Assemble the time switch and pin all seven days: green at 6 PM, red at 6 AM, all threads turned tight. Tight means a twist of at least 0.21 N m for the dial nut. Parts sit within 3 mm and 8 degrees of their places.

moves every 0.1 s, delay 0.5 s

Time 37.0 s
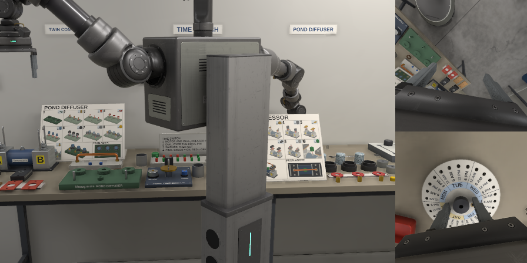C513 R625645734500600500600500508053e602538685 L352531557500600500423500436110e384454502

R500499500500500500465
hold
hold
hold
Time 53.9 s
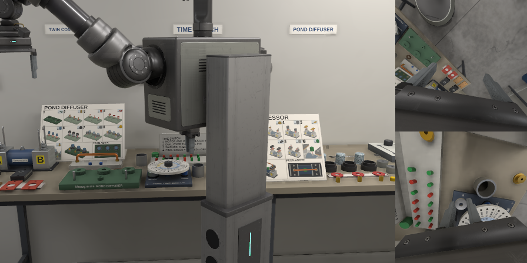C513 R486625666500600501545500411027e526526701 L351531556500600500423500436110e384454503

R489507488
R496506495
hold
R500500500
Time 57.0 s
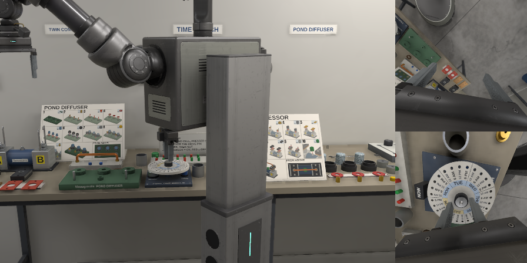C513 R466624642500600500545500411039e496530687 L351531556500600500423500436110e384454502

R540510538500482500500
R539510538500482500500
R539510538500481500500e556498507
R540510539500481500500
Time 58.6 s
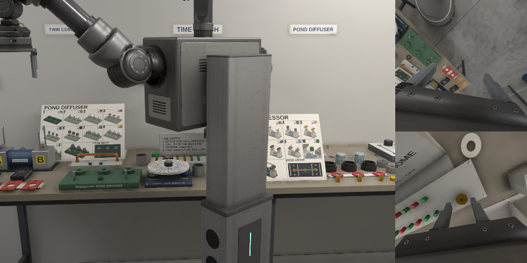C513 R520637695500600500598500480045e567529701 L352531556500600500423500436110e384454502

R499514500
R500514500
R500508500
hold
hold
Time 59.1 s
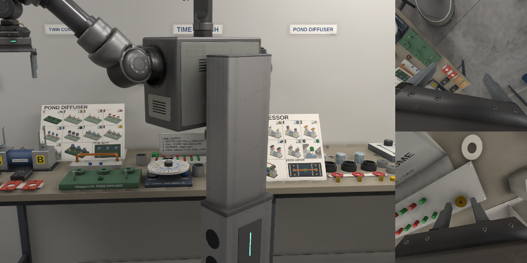C513 R520638696500600500598500481045e568531701 L351531556500600500423500436110e384454502

R500500500500500500460
R500500500500500500460
R500500500500500500460
R501500500500500500460
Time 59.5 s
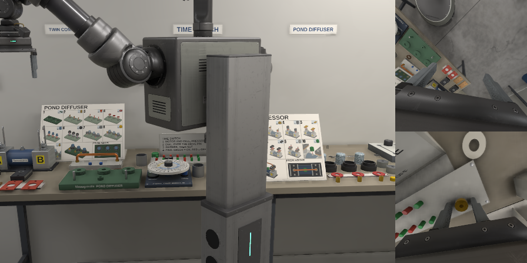C513 R520643696500600500598500481045e566533701 L351531557500600500423500436110e384454502

R501500500500500500472
hold
hold
hold
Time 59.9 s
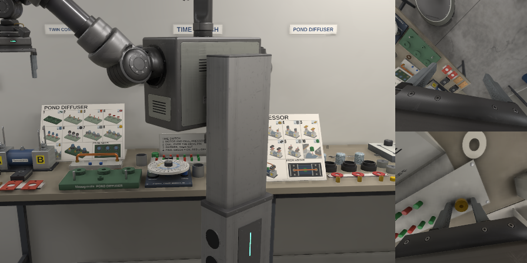C513 R520643696500600500598500481035e566533701 L352531556500600500423500436110e384454502

R498489499
R496479496500499500500
R490476490500492500500
R485481484500485500500
R481486481500481500500
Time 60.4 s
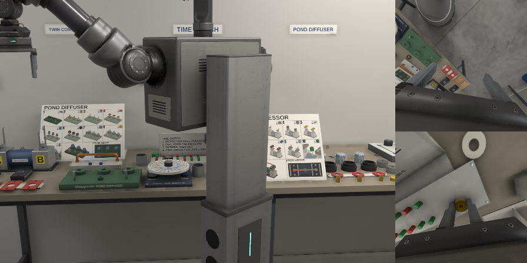C513 R520643696500600500598500481027e567533701 L352531556500600500423500436110e384454502

R479489480500481499500
R479491480500481499500
R478492480500481500500e473494504
R479492479500481500500e472494503
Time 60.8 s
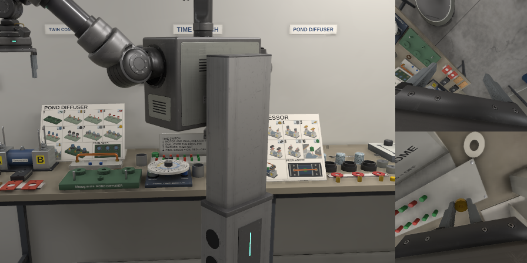C513 R518637694500600500599500485027e567530701 L352531557500600500423500436110e384454502

R479492479500481500500e472496502
R479493479500480500500e470498500
R479494479500481500500e469498499
R479494479499481500500e469497498
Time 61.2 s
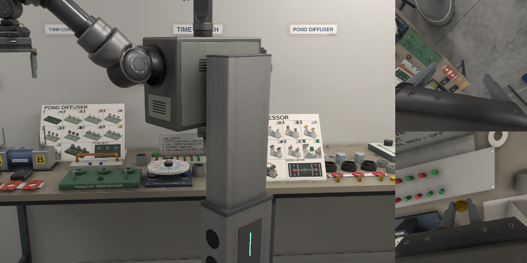C513 R510632686500600500599500512027e558528703 L351531556500600500423500436110e384454502

R479494479499481500500
R479493479500481500500
R478493479500481501500
R478493479500480500500
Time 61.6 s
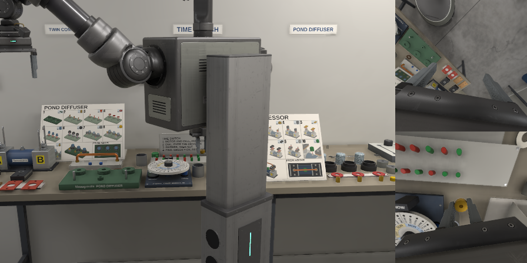C513 R500628676500600500591500542027e543526703 L352531556500600500423500436110e384454502

R479494479500481500500
R479494478500481500500
R479494479500481500500
R478494479500481500500e468494490
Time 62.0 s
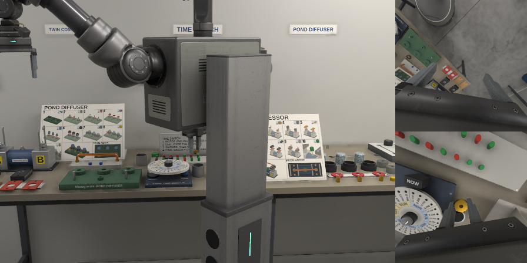C513 R493626669500600500578500562027e533526702 L351531556500600500423500436110e384454502

R478494479500481500500e468494488
R479495479500481500500e469494487
R478496479500480500500
R479499478500481500500
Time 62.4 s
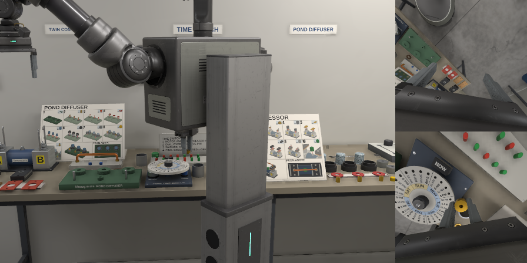C513 R484624660500600500558500581027e520525699 L351531556500600500423500436110e384454502

R479500479500481500500
R484504484499481500500
R489507490499482501500
R495506495500489501500
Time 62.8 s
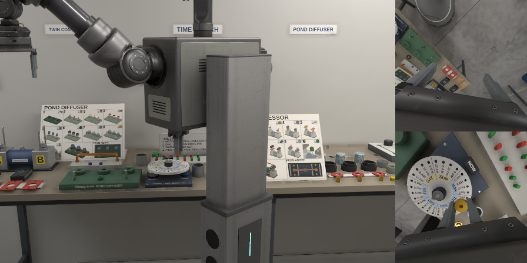C513 R475621652500600500534500594027e507523694 L351531556500600500423500436110e384454503

hold
R501500500500499500500
R501499500
hold
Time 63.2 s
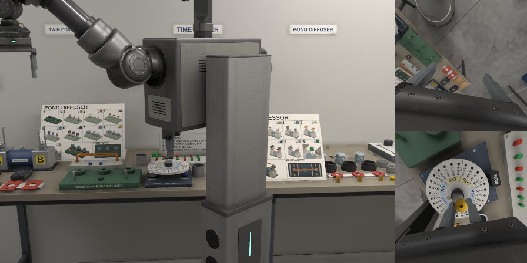C513 R467622643501600500507500600027e496523688 L351531556500600500423500436110e384455503

hold
R500502500
R499504500
R500506500
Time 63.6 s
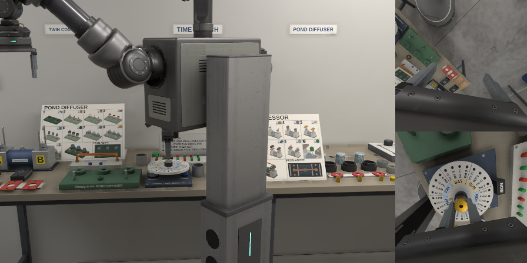C513 R466623642500600500497500600027e495524687 L352531556500600500423500436110e384455503

R500505500
R500504500
R500502500
hold
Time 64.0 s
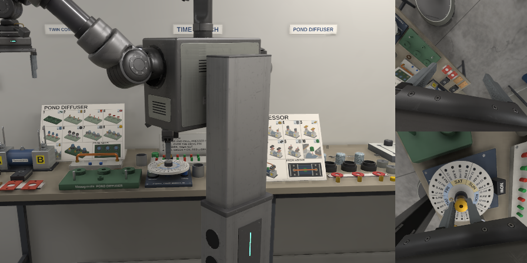C513 R466624642500600500497500600027e495525687 L351531556500600500423500436110e384455503

hold
R500502500500522500500
R500502500500544500500
R500501500500556500500e501507499
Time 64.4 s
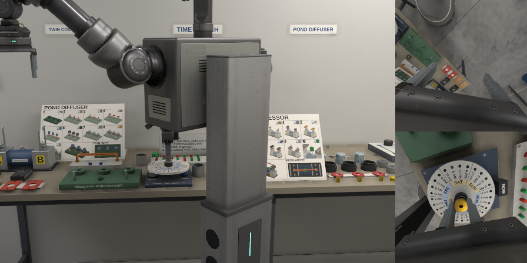C513 R466625642500600500497500600027e494526687 L352531556500600500423500436110e384455503

R500501500500557500500
R500501500500556500500
R500501500500556500500
R500501499500556500500
R500501499500557500500e500502500
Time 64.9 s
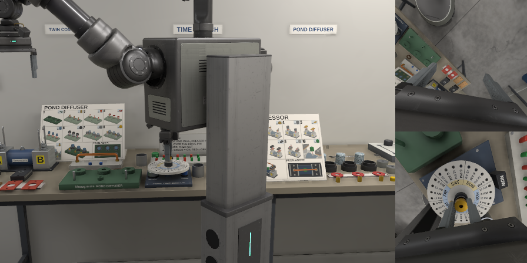C513 R466625642500600500525500597027e495528687 L352531556500600500423500436110e384455503

R499501499500556500500e496492499
R499501499500556500500
R499501499500556500500
R499501499500557500500e502506501
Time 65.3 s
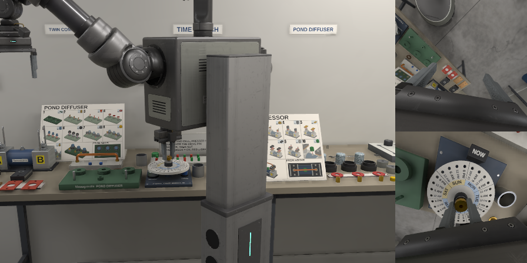C513 R466625642500600500586500551027e496530687 L351531556500600500423500436110e384454502

R499501499500556500500e498498499
R499500499500555500500e497494499
R499500500500556500500
R499500500500557500500e501504500
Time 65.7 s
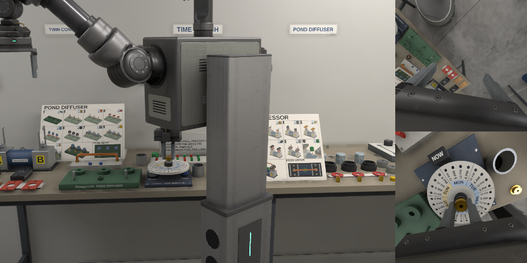C513 R466625642500600500594500465027e496531687 L352531556500600500423500436110e384454502

R499500500500557500500
R499500500500553500511
R499500500500534500500
hold
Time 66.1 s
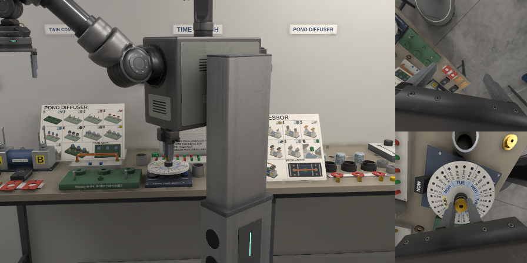C513 R466625642500600500541500409027e496530687 L352531556500600500423500436110e384454502

hold
R500500500500500500500
hold
hold
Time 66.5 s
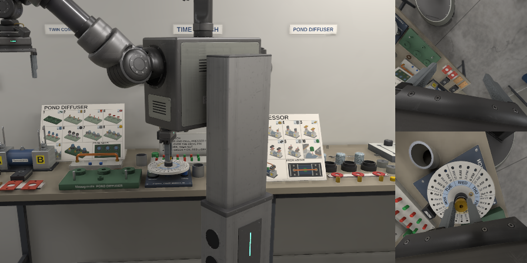C513 R466626642500600500474500403027e497532688 L352531556500600500423500436110e384454502

R500500500500478500500e497494499
R500500500500456500500
R500500500500444500500
R500500499500444500500
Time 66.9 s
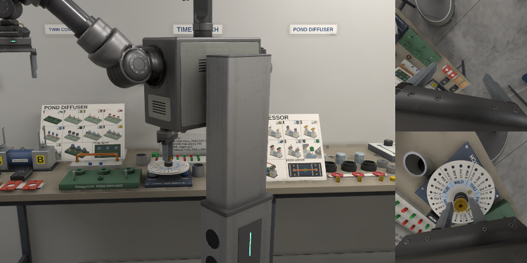C513 R466626642500600500463500407038e497533688 L351531556500600500423500436110e384454502

R500499500500443500500e496492498
R501499500500443500500
R500500500500443500500e495489498
R500501500500444500500
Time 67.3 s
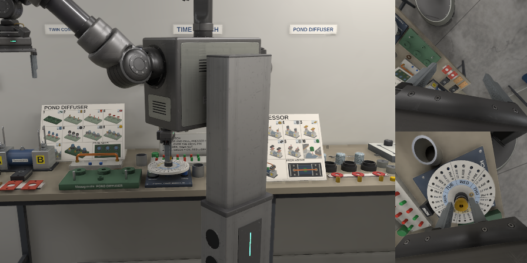C513 R466626642500600500501500400038e497531687 L351531556500600500423500436110e384454503

R500500500500443500500
R501500500500443500500
R500500500500444500500
R500499500500443500500e496491498
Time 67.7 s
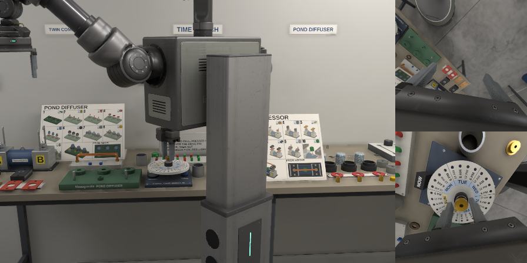C513 R466626642500600500579500438038e495528687 L352531556500600500423500436110e384454502

R500499500500443500500
R500500500500444500500
R501501500500443500500e496491498
R500500500500444500500
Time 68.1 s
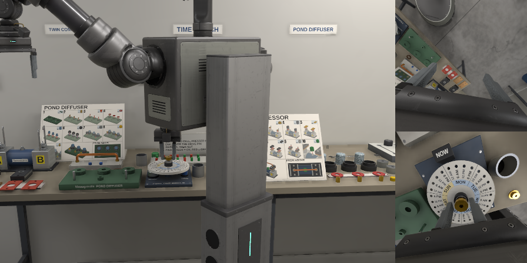C513 R466626642500600500600500504038e494526686 L351531556500600500423500436110e384454502

R500499500500443500500
R500500500499444500500
R500500501500444500500e496493497
R500500501500444500500
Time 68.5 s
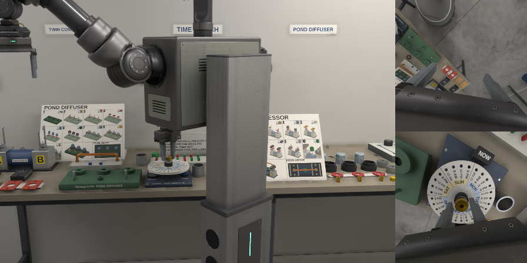C513 R466626642500600500567500574038e492523685 L351531556500600500423500436110e384454502

R500499500500443500500
R501500499500443500500e501503501
R500500500500443500500
R500500500500444500500
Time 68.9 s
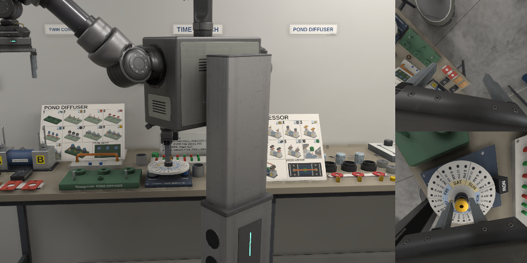C513 R466626642500600500494500600038e491520684 L351531556500600500423500436110e384454502

R500500500500444500500
R501500500500444500500e500502500
R500499500500443500500
R500500500500446500500
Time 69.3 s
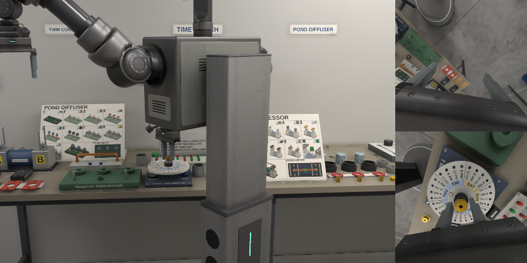C513 R466626642500600500424500565038e490518683 L351531556500600500423500436110e384454502

R500500500500465500500
R500500500500486499500
hold
R500500500500500500462
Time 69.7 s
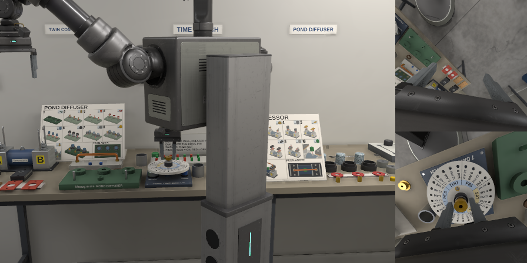C513 R466626642500600500400500492038e489517683 L351531556500600500423500436110e384454502

hold
R501500500
hold
hold
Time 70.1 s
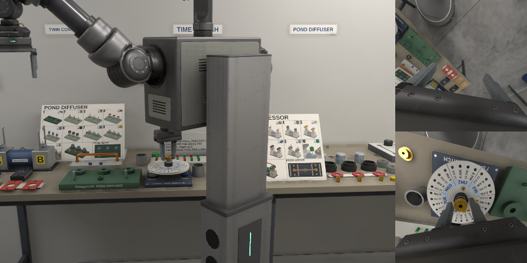C513 R466626642500600500412500452038e489516682 L351531556500600500423500436110e384454502

hold
hold
hold
R500500499500522500500
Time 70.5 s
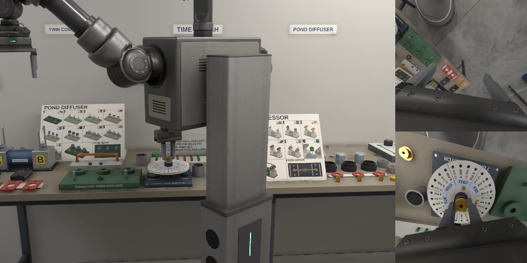C513 R466626642500600500412500452027e489517683 L352531556500600500423500436110e384454502

R500500499500544500500
R500500499500556500500
R500500499500557500500
R499500499500557500500
R499500499500557500500
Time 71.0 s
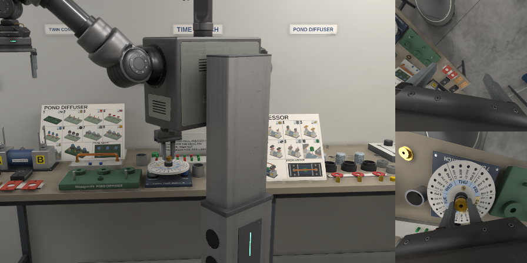C513 R466626642500600500411500454027e489516683 L352531556500600500423500436110e384454502

R499500499500558501500
R499500499500557501500e504506503
R499500499500557500500
R499500499500557500500
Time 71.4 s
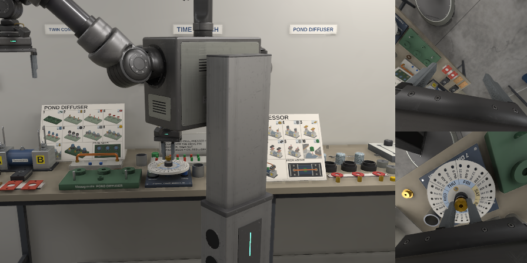C513 R466626642500600500404500527027e491520684 L352531557500600500423500436110e384454502

R499500500500557500500
R499500500500557500500
R499500500501557500500e502504502
R499500500501557500500
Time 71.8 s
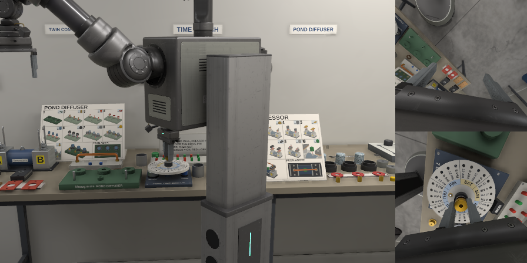C513 R466626642500600500452500588027e493523685 L352531557500600500423500436110e384454502

R499500500500557500500
R499500500500557500500
R499500500501558500500
R499500500501557500500e501506500
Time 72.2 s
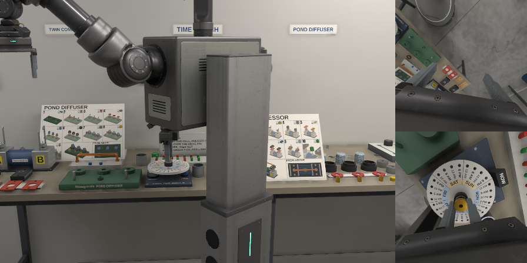C513 R466626642500600500529500596027e495527686 L352531556500600500423500436110e384454502

R499500500500557500500
R499500500500557500500e497496498
R499500500501556500500e496493499
R500500500500556500500
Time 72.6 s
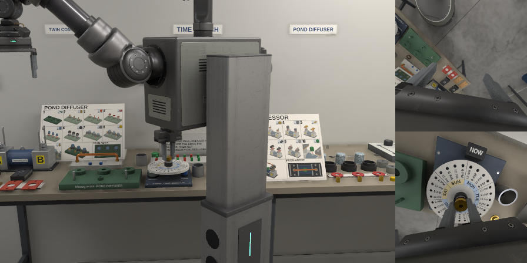C513 R466626642500600499589500546027e496529687 L352531556500600500423500436110e384454502

R500500500500556500500
R500500500500556500500e501504500
R500500500500556500500e497494499
R500500500500556500500e496493498
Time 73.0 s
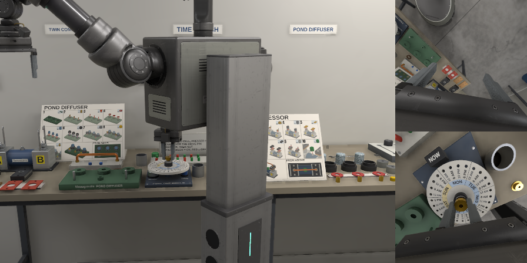C513 R466626642500600500591500459027e496530687 L352531556500600500423500436110e384454502

R500500500500556500500
R500500500500552500511
R500500500500535500500
hold
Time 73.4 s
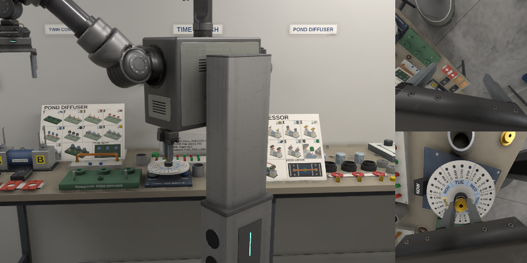C513 R466626642500600500544500410027e497532687 L352531556500600500423500436110e384454502

hold
hold
hold
R501500500500478500500e498493500
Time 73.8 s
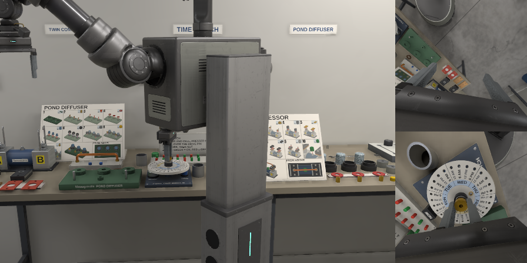C513 R466626642500600500472500404029e496531687 L351531556500600500423500436110e384454502

R501500500500456500500
R500499500500444500500
R500499500500444500500
R499500500500444500500
R500500500500443500500e496492498
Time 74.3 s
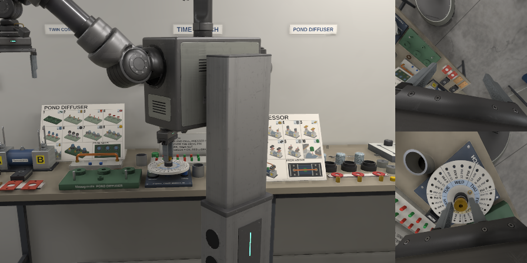C513 R466626642500600500466500406038e497532687 L351531556500600500423500436110e384454502

R500500500500443500500
R500499500500443500500
R501500500500444500500e495492496
R500500500500444500500
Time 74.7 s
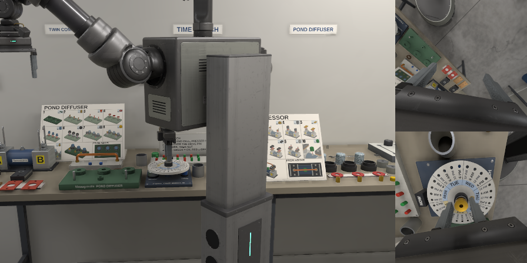C513 R466626642500600500534500406038e496529687 L351531556500600500423500436110e384454502

R500500500500443500500
R500500500500443500500
R501500500500444500500e495490497
R501500500500444500500
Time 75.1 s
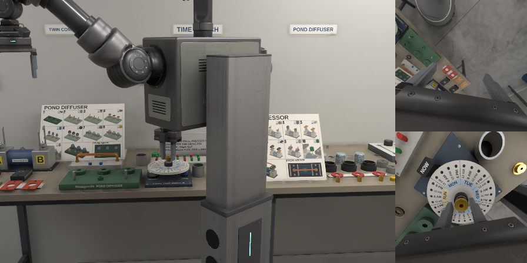C513 R466626642500600500591500459038e494526686 L351531556500600500423500436110e384454502

R500499500500443500500
R500499500500444500500
R500500500500444500500
R500500500500444500500e495492496
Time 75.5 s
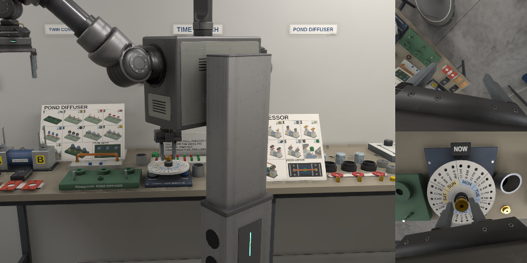C513 R466626642500600500593500537038e493523685 L351531556500600500423500436110e384454502

R500500500500443500500
R500500500500443500500e501500501
R500500500500444500500
R500500500500443500500
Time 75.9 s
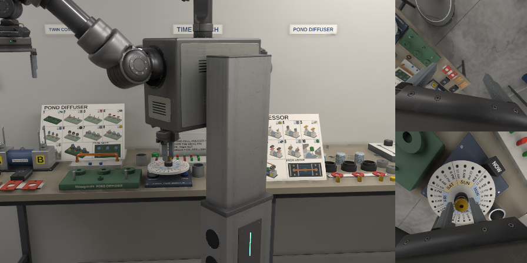C513 R466626642500600500539500592038e491520684 L351531556500600500423500436110e384455503

R501500500500443500500
R500500500500443500500e501500501
R500499500500443500500e502505502
R500500500500443500500
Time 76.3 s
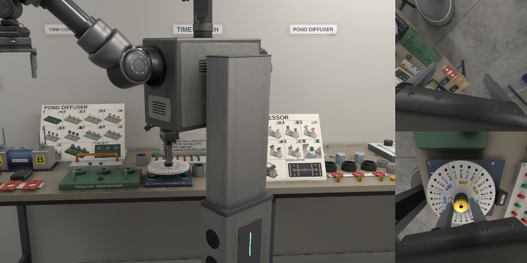C513 R466626642500600500453500588038e490518683 L351531556500600500423500436110e384455503

R501500500500444500500
R500500500500447499500
R500500500500465499500
R500500500500486500500
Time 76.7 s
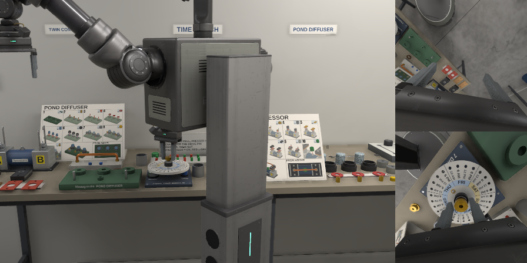C513 R466626642500600500407500537038e489517683 L351531556500600500423500436110e384455503

hold
R500500501500500500462
hold
R500500500
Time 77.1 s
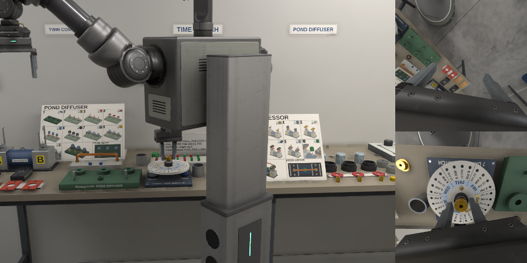C513 R466626642500600500408500460038e489517683 L352531556500600500423500436110e384454502

hold
hold
hold
hold
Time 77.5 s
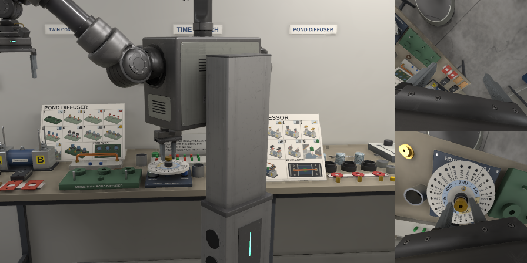C513 R466626642500600500414500449038e489517683 L351531556500600500423500436110e384454502

hold
R500499499500523500500e500501500
R500500499500545500500
R500500499500556500500
R500500499500557501500
R499500499500558501500e503507503
